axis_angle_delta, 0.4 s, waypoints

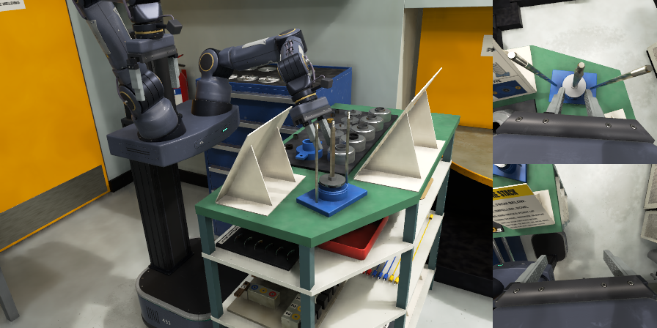R 343 -402 1217, 0 0 -100, 0 -100 0, 110. L 643 -110 1013, 48 -15 -86, -30 -95 0, 38. Base. Camera 1067 -1106 1453, -52 75 -42, 84 54 -7

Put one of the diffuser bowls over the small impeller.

right position: 0.0 0.0 0.0; rotation: -0.77 -0.64 -0.03 0.1
left position: -2.8 6.1 6.1; rotation: 0.11 0.04 0.99 5.0; gripper: 5.9
base: 0.0 0.0 0.0
